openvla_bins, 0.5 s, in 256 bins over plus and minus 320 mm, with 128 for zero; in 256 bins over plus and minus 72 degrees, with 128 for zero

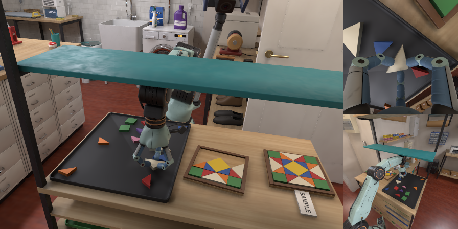R -54 160 812, -4 88 47, -17 46 -87, 28, tips 0 -24 132, 18 11 132, -18 10 132. Base. Camera 547, 4 -88 -47

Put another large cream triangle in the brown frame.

143 125 131 129 96 111 23 128 128 128 128 128 128 128 128 128 128 128 128
